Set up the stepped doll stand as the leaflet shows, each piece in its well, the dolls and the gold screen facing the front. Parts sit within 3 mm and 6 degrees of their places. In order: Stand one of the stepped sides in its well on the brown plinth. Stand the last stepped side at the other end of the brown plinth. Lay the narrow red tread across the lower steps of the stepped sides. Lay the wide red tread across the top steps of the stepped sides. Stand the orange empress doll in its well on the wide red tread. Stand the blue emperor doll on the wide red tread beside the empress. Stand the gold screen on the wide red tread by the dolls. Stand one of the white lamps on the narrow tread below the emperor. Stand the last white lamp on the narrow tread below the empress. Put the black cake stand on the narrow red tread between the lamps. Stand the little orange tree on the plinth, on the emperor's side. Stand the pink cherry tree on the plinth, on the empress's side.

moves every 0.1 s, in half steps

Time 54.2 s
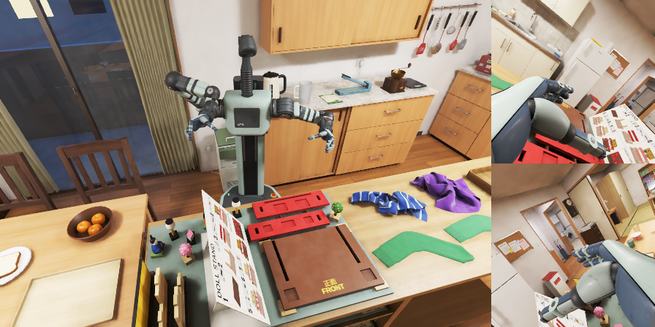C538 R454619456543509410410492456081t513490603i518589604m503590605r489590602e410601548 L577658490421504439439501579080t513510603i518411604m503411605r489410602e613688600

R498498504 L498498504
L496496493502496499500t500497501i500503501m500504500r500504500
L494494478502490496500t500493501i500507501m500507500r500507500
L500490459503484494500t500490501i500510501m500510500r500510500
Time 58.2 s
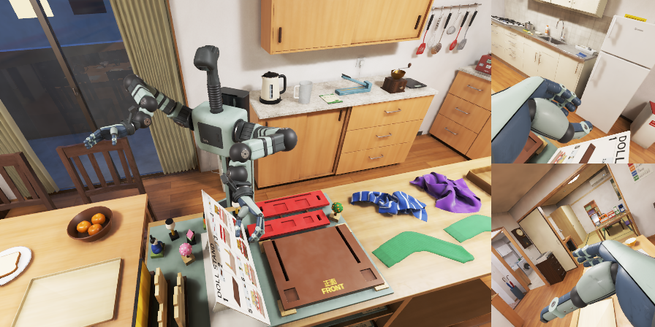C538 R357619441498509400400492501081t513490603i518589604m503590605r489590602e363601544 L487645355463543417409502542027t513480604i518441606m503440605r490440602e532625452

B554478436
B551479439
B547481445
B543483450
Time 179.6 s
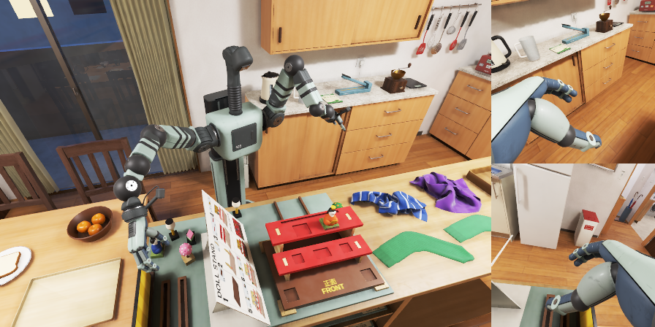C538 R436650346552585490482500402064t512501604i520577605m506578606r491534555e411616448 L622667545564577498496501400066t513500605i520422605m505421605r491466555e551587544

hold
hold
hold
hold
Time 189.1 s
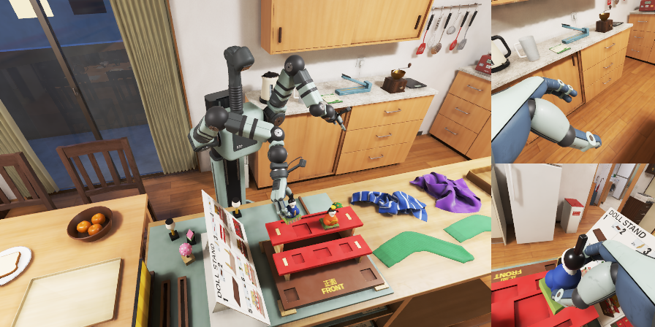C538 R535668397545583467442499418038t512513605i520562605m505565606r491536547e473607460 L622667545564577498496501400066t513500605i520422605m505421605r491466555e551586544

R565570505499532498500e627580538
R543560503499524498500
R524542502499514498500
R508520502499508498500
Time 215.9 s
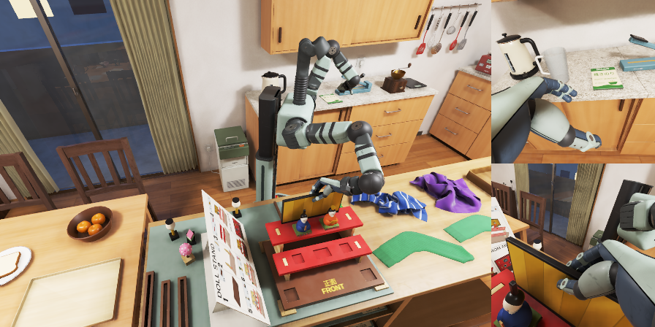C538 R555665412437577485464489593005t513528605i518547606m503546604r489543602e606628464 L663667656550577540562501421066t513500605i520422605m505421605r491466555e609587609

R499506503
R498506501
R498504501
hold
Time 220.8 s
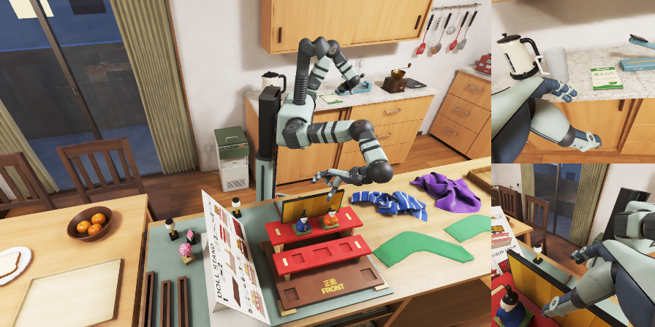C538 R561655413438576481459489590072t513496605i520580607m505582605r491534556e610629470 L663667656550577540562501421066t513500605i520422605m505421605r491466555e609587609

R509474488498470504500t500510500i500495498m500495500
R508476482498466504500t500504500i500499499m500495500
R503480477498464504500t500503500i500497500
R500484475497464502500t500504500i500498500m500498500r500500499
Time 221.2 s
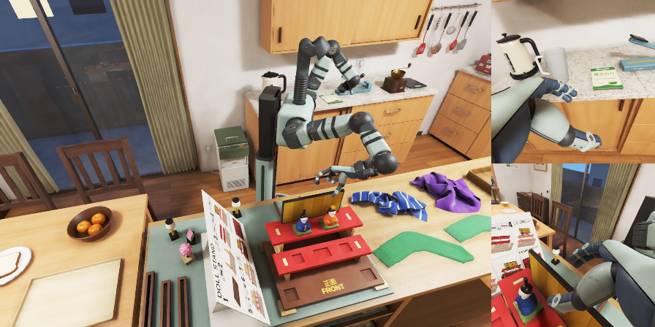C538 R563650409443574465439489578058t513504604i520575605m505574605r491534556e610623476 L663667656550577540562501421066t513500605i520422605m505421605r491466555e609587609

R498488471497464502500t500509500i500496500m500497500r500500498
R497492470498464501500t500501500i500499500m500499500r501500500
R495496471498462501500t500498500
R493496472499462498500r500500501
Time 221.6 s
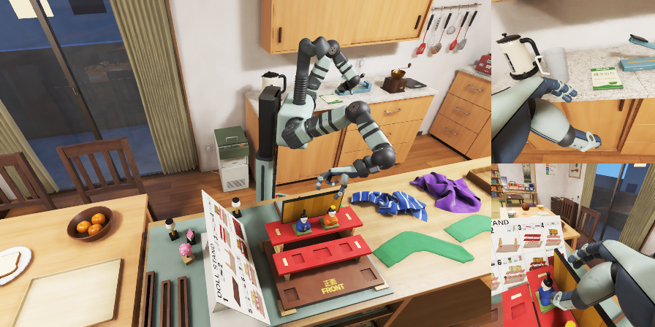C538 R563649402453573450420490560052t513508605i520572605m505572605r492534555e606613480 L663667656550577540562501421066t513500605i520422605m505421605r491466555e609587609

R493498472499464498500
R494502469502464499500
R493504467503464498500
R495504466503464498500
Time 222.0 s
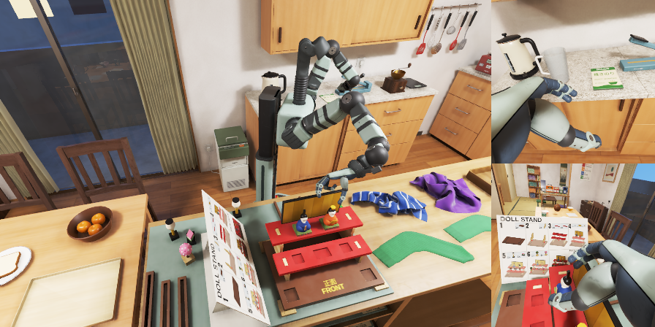C538 R563649395469574441407490537054t512506605i520573605m505572605r491534556e599605482 L663667656550577540562501421066t513500605i520422605m505421605r491466555e609587609

R496506465505464497500
R497506467505468497500
R498504471503474498500
R499502478504480500500
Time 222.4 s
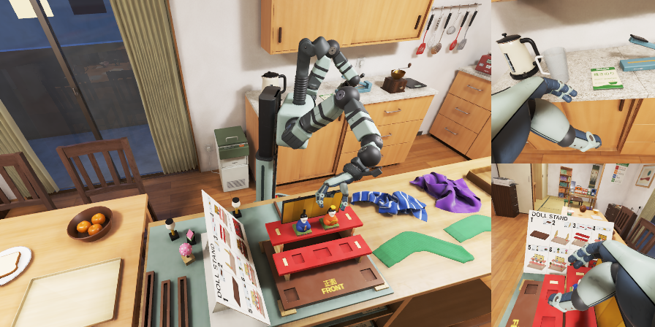C538 R563651387484577438401491514054t512506605i520573605m505572605r491534556e593600482 L663667656550577540562501421066t513500605i520422605m505421605r491466555e609587609

R498502488503488501500
R497500495
hold
hold
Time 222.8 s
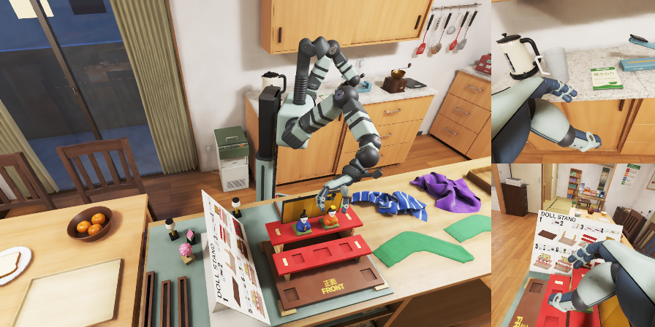C538 R563651385487578438401490509054t512506605i520573605m505572605r491534556e592599481 L663667656550577540562501421066t513500605i520422605m505421605r491466555e609587609

hold
B499499497
B497497487
B494494472
B490491457
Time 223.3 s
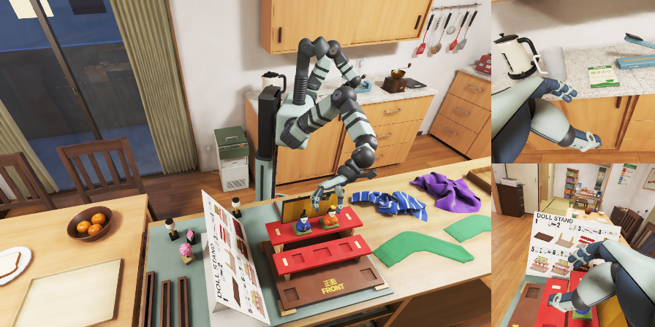C538 R556651385484577439401490513054t512506605i520573605m505572605r491534556e588599479 L665667652551577538559501419066t513500605i520422605m505421605r491466555e609587606

B487488444
B485486435
B484485428
B483485425
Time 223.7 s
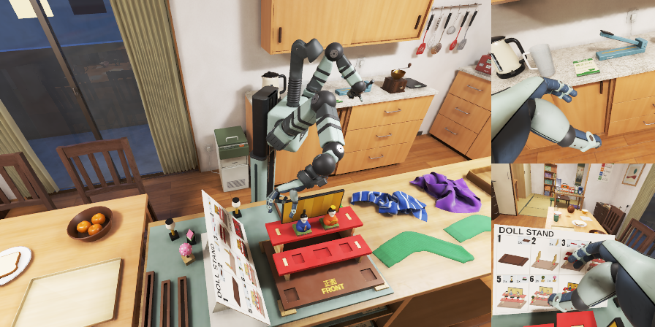C538 R515651384474578443405490530054t512506605i520573605m505572605r491534556e564599471 L671667626557577528543501410066t513500605i520422605m505421605r491466555e609586592

B483485425
B483485429
B485487435
B487489445
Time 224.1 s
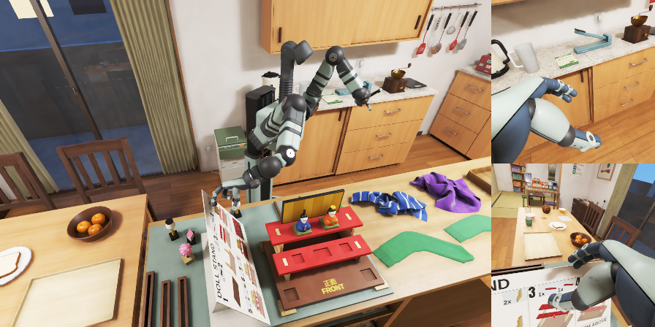C538 R470651391463578449413490549054t512506605i520573605m505572605r491534556e537599467 L673667596562577516524501403066t513500605i520422605m505421605r491466555e605587576

B491491457
B494494471
B497497486
B499498491
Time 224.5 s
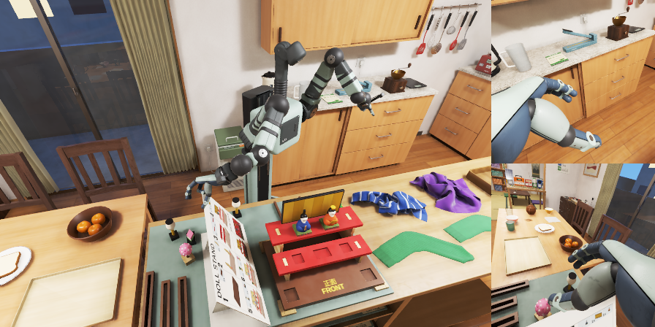C538 R451651398458578453418490557054t512506605i520573605m505572605r491534556e525599467 L672667583563577510515501401066t513500605i520422605m505421605r491466555e603587569

B499495484
B498491468
B496486454
B495483442
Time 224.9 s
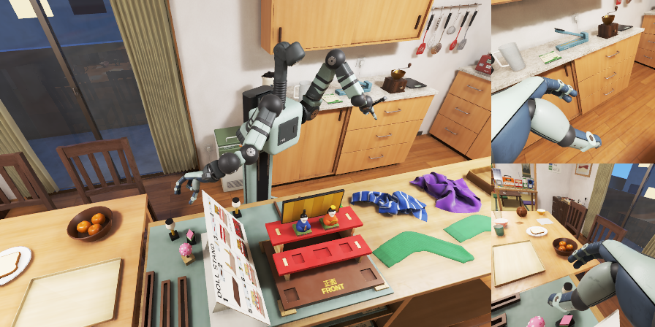C538 R437650404454577456423490564054t512506605i520573605m505572605r491534556e514599466 L672667570563577505506501400066t513500605i520422605m505421605r491466555e601587562

B494480433
B493479426
B493478424
B493478425
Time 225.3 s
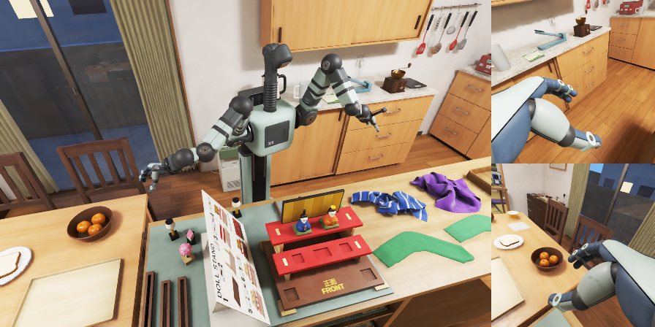C538 R398651423446578467438490578054t512506605i520573605m505572605r491534556e487599468 L663667536563577491486501401066t513500605i520422605m505421605r491466555e592587543

B493479429
B494482436
B495485446
B497488458
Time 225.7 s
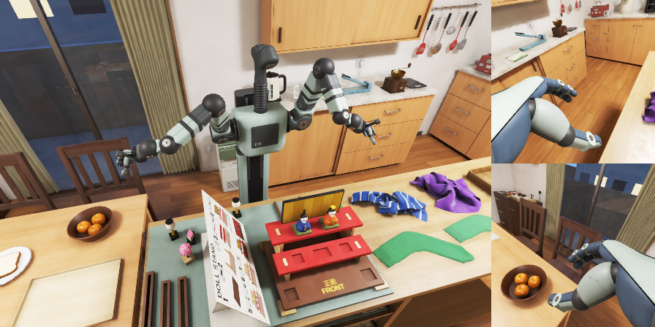C538 R367651447441578478454491588054t512506605i520573605m505572605r491534556e464599474 L648666509561577480467501405066t513500605i520422605m505421605r491466555e580587529

B498492471
B499496486
hold
hold
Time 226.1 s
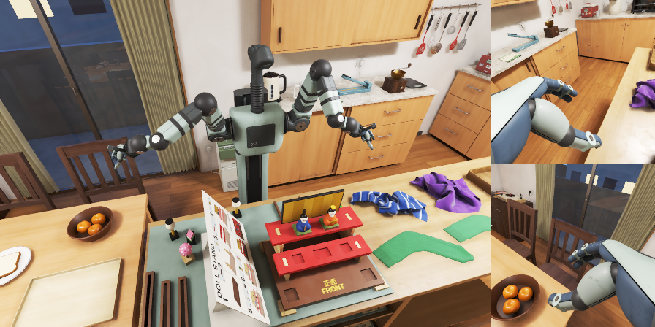C538 R359651455440578481459490591054t512506605i520573605m505572605r491534556e457599477 L644667501560577476462501407066t513500605i520422605m505421605r491466555e577587525

hold
hold
hold
R508506498501494497500
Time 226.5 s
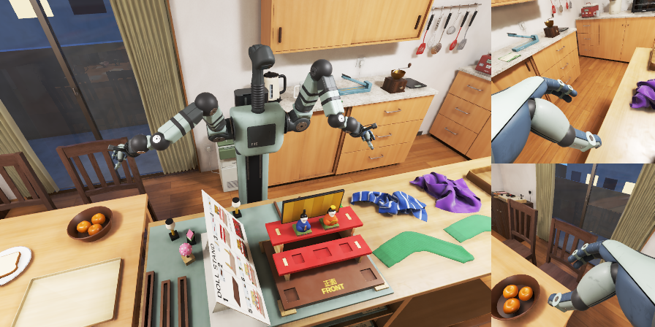C538 R360651455440578481459490591054t512506605i520573605m505572605r491534556e457599477 L644667501559577476462501407066t513500605i520422605m505421605r491466555e577587525

R520514491501486497500
R532522484501476495500
R538526478502468492500
R541528475504464491500
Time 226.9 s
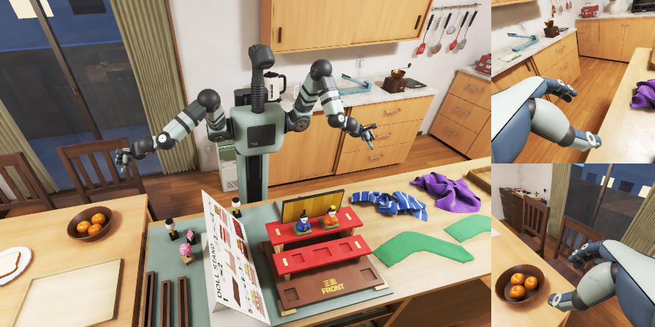C538 R365655451447580473445491583054t512506605i520573605m505572605r491534556e460597480 L644667501559577476462501407066t513500605i520422605m505421605r491466555e577587525

R540532473504462491500
R536532470502460492500
R534530471503460494500
R533528472503460494500
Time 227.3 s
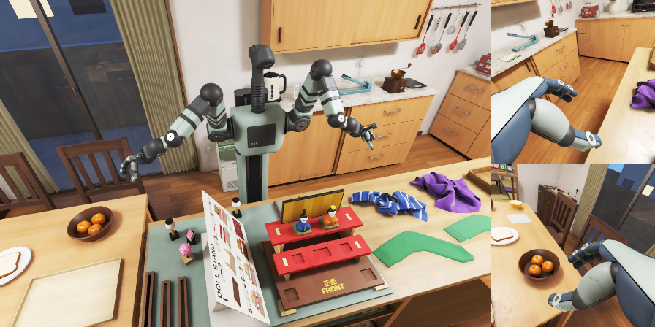C538 R374662444460584462424493564054t512506605i520573605m505572605r491534556e462593485 L644667501559577476462501407066t513500605i520422605m505421605r491466555e577587525

R533528472503460494500
R531530473502460496500
R531530473501460497500
R530532476501460497500
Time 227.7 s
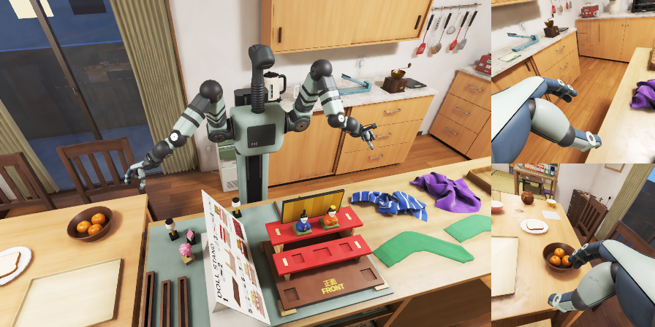C538 R380668438474585455410494542054t512506605i520573605m505572605r491534556e461591488 L644667501559577476462501407066t513500605i520422605m505421605r491466555e577587525

R532532479501460497500
R534532483501460497500
R536530486500460496500e493498504
R538532490500460496500e498502497
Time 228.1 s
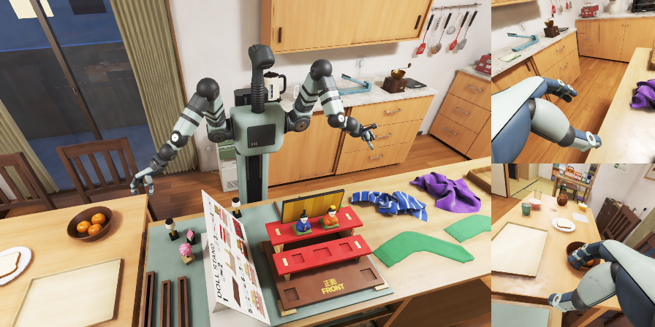C538 R389676433491586450401497511054t512506605i520573605m505572605r491534556e459590490 L644667501559577476462501407066t513500605i520422605m505421605r491466555e577587525

R541532491499460498500e500504491
R542532490498458497500e492504491
R542532492496460498500e480504493
R543534491495460496500e475508489
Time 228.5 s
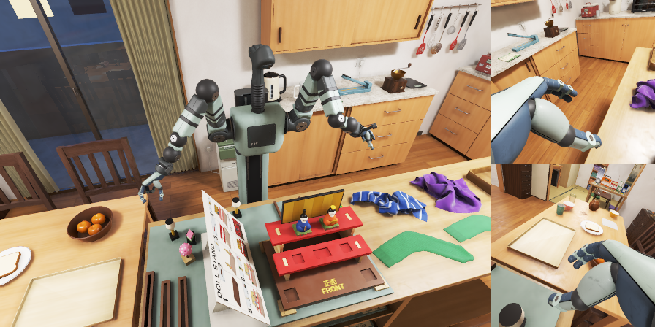C538 R397682431506586449401498485054t512506605i520573605m505572605r491534556e457591489 L644667501559577476462501407066t513500605i520422605m505421605r491466555e577587525

R543536491495460496500e466510485
R541540488495462496500
R536540486495464496500
R528536489497472495500
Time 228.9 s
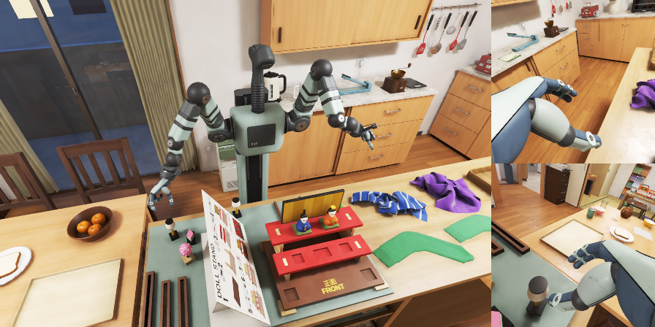C538 R407691428524583450410500456054t512506605i520573605m505572605r491534556e447593486 L644667501559577476462501407066t513500605i520422605m505421605r491466555e577587525

R517524493498482497500
R510512497499490498500
R504502500
hold
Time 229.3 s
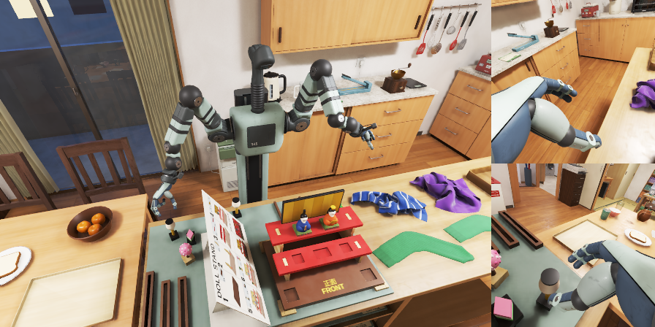C538 R410695426530583452415501448054t512506605i520573605m505572605r491534556e442595485 L644667501559577476462501407066t513500605i520422605m505421605r491466555e577587525

hold
R500510496498502501500
R499522487
R500534479
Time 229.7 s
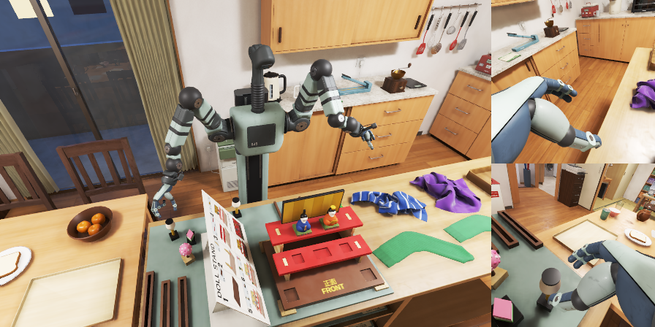C538 R410697425529582451414500448054t512506605i520573605m505572605r491534556e441597483 L644667501559577476462501407066t513500605i520422605m505421605r491466555e577587525

R502540478498502501500
R504540482
R506536487t500502500i500498500m500498500
R507528489t500505500i500495500m500495500
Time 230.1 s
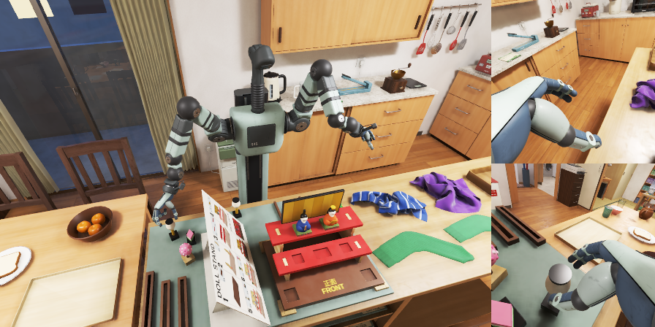C538 R410705421529582451414500449053t512506605i520572605m505572605r491534556e440603476 L644667501559577476462501407066t513500605i520422605m505421605r491466555e577587525

R507522492t500509500i500491500m500492500
R505512497t500511500i500490500m500490500
Rt500511500i500489500m500489500
Rt500504500i500498500m500495500
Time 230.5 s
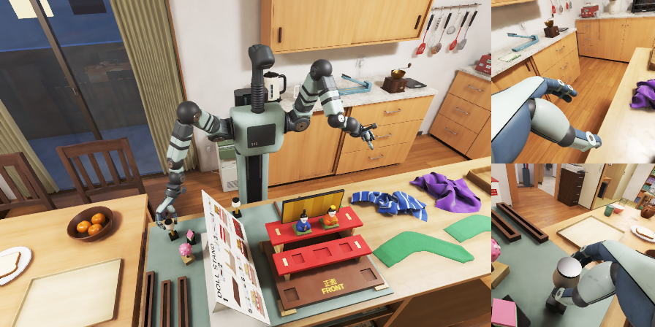C538 R411708419529582451414499449034t512516605i520562606m505562605r491534556e440606473 L644667501559577476462501407066t513500605i520422605m505421605r491466555e577587525

R499498503t501504499i500499499m500500499r500500499
Rt501510498i499497499m500498499r500500497
Rt501514497i499494499m500496498
Rt501512497
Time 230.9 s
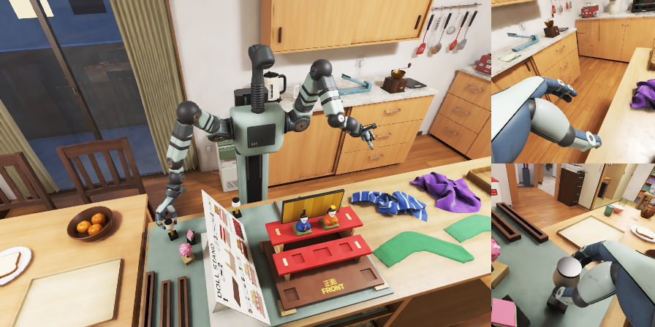C538 R411708419529582451414499449033t513517604i520562605m505562605r491534553e440606473 L644667501559577476462501407066t513500605i520422605m505421605r491466555e577587525

Rt501514497i499491499m500492498r500500498
Rt501513497r500500498
Rr500500498
R501488502r500500498
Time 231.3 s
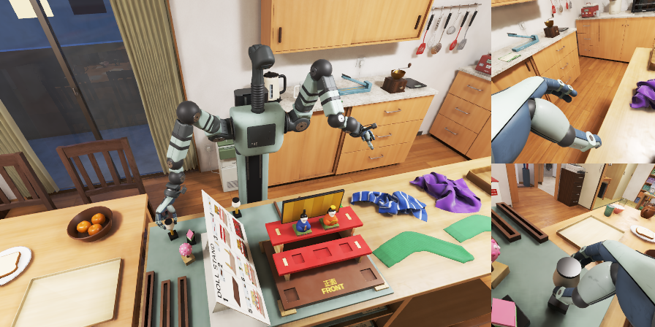C538 R411708419529582451414499449032t513517604i520561605m505561605r492534551e440606473 L644667501559577476462501407066t513500605i520422605m505421605r491466555e577587525

R501478502
R499474503t501514497r500501498
R499476503
R501484502
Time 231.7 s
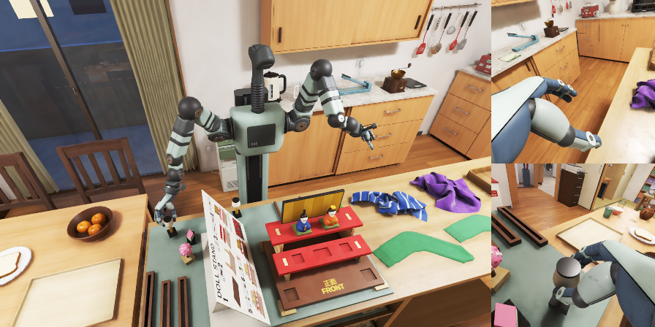C538 R411704419529582451414499449032t513517604i520561606m505561605r491535549e441603476 L644667501559577476462501407066t513500605i520422605m505421605r491466555e577587525

Rr500501498
hold
hold
R503480498500498500500
R508460493500496500500
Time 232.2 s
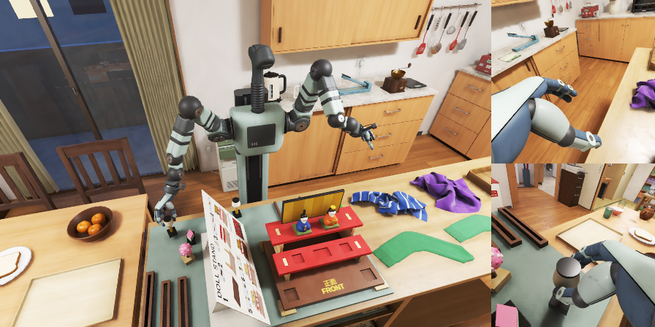C538 R411702419529582451414500449032t513517604i520561606m505561605r491536547e442601477 L644667501559577476462501407066t513500605i520422605m505421605r491466555e577587525

R513432483500492500500
R519412473500488500500
R523400464498486501500
R526398460500486500500
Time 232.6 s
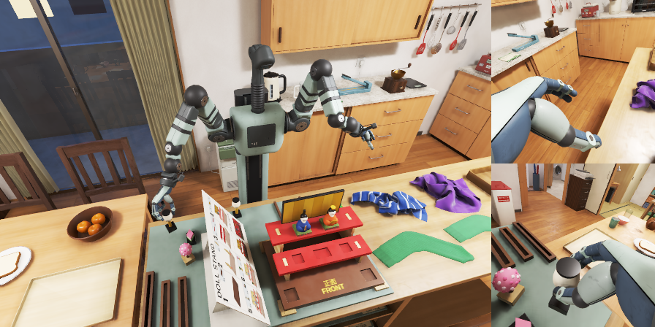C538 R415686413532582453418499442032t512517604i520561606m505561605r491536547e448594485 L644667501559577476462501407066t513500605i520422605m505421605r491466555e577587525

R528396456500484500500e536478535
R530396455499484498500e545488518
R533400453499484498500e535492510
R536402454499482498500e518492511
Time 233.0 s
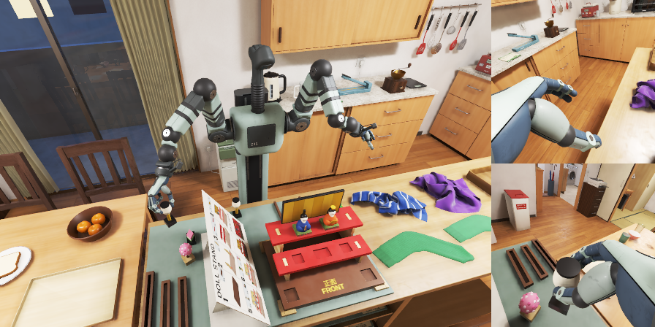C538 R421665404538582457425500434032t512517604i520561606m505561605r491536547e456590491 L644667501559577476462501407066t513500605i520422605m505421605r491466555e577587525

R546406455497480499500e507494512
R554412458497480499500
R569420459499480498500
R580432463500480500500
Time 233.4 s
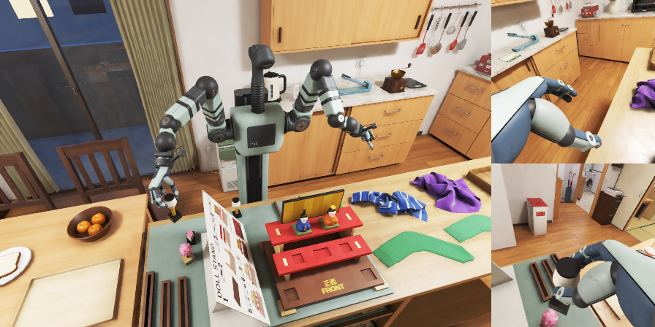C538 R433646394544581463436500423032t512517604i520561606m505561605r491536547e457589493 L644667501559577476462501407066t513500605i520422605m505421605r491466555e577587525

R592444468500480500500
R600458473497478499500
R605472479497478499500
R608484484499478498500
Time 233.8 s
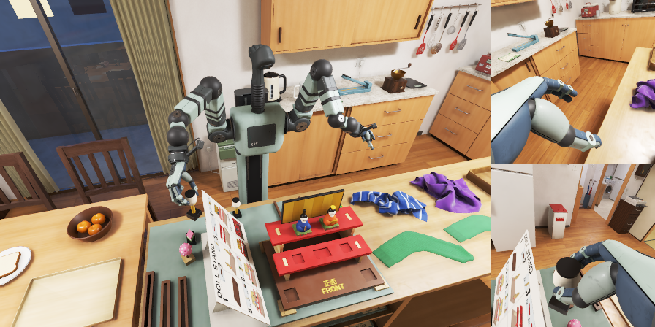C538 R453637388550581469448499414032t512517604i520561606m505561605r491536547e462590492 L644667501559577476462501407066t513500605i520422605m505421605r491466555e577587525

R611494490499476498500
R612502491499476498500
R612508491499476498500
R611512492499476498500
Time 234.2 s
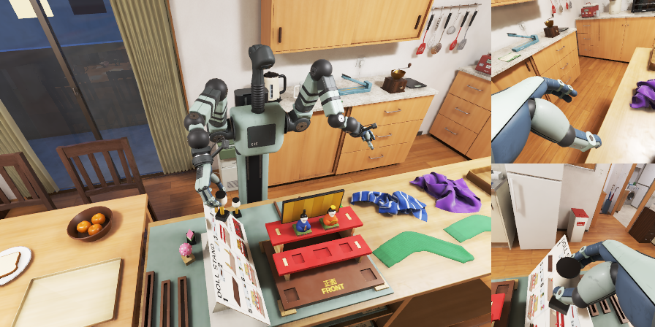C538 R477637385555581478464500407032t512517604i520561606m505561605r491536547e467591490 L644667501559577476462501407066t513500605i520422605m505421605r491466555e577587525

R611520492499476498500
R608526492501476497500
R605532491501476497500
R602540490499476498500
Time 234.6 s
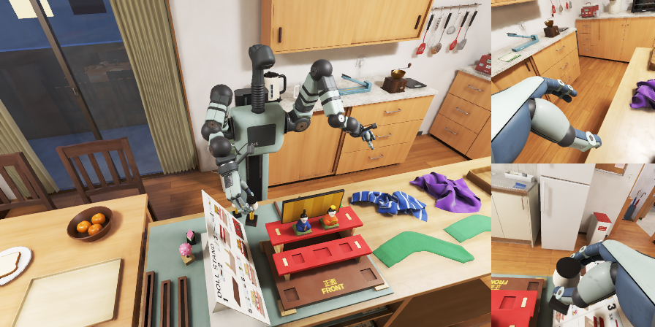C538 R500643383559580489480500402032t512517604i520561606m505561605r491536547e472596484 L644667501559577476462501407066t513500605i520422605m505421605r491466555e577587525

R598550490499476498500
R593560489499476498500
R585568488499476498500
R579576489501478497500
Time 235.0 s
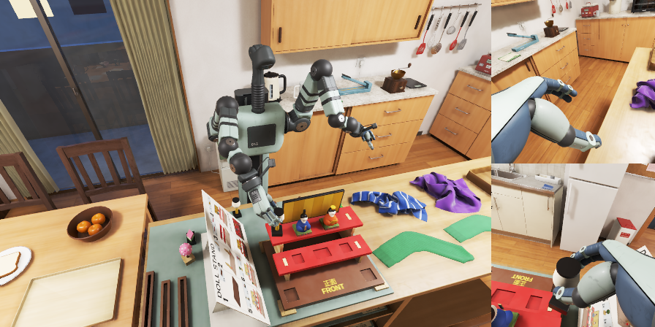C538 R521655381560580499498500400032t512517604i520561606m505561605r491536547e477605475 L644667501559577476462501407066t513500605i520422605m505421605r491466555e577587525

R570584490501478497500
R563588489499478498500
R553590488499480498500
R542586490499482498500
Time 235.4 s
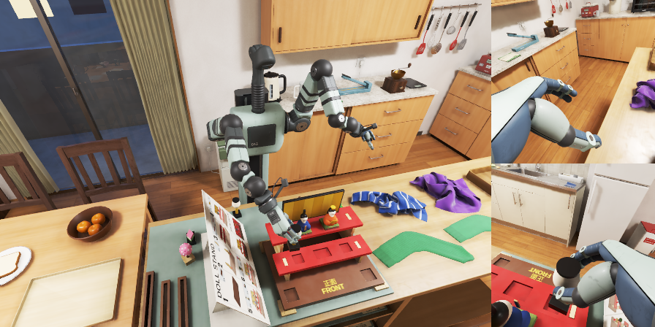C538 R535674378561579509514501401032t512517604i520561606m505561605r491536547e481619464 L644667501559577476462501407066t513500605i520422605m505421605r491466555e577587525

R528568493499486498500
R515544498499492498500
R505520501
hold
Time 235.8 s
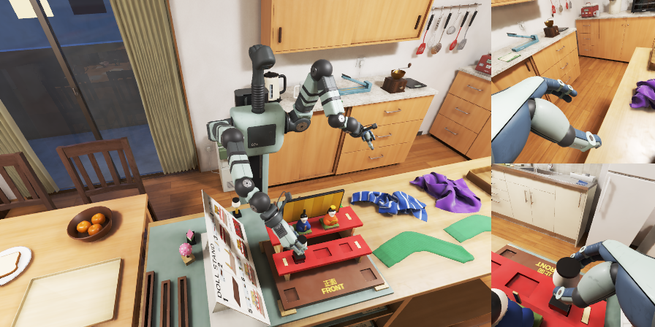C538 R539685377561579513520500402032t512517604i520561606m505561605r491536547e481629459 L644667501559577476462501407066t513500605i520422605m505421605r491466555e577586525

hold
hold
hold
hold
hold
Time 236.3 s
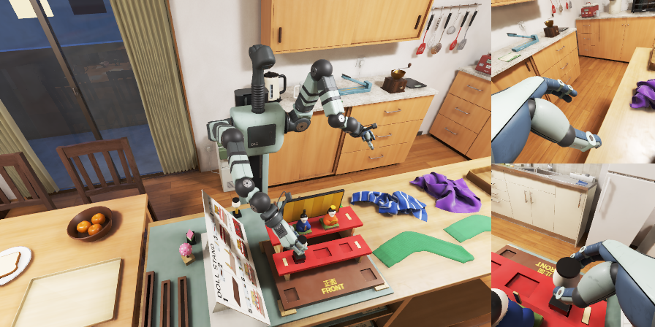C538 R539685377561579513520500402032t512517604i520561606m505561605r491536547e481629459 L644667501559577476462501407066t513500605i520422605m505421605r491466555e577587525

R495498503
hold
hold
hold
R496506500
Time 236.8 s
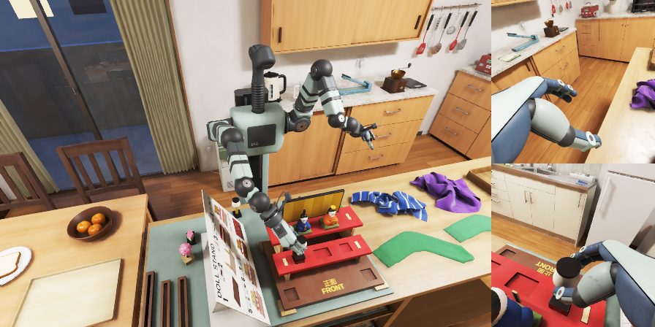C538 R539685377561579513520500402032t512517604i520561606m505561605r491536547e481629459 L644667501559577476462501407066t513500605i520422605m505421605r491466555e577587525

R495512499
R495514499
R497510502
hold
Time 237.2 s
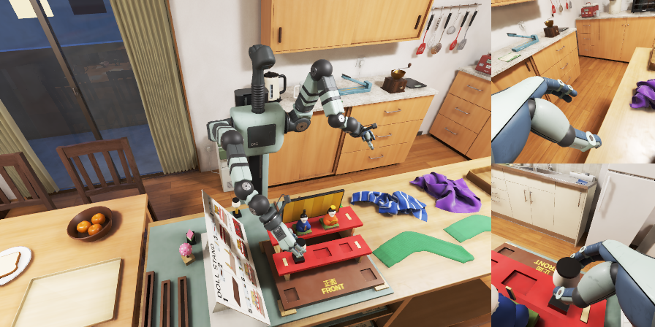C538 R538688376561579513520500402032t512517604i520561606m505561605r491536547e481630458 L644667501559577476462501407066t513500605i520422605m505421605r491466555e577587525

R499500503
hold
hold
R498502504
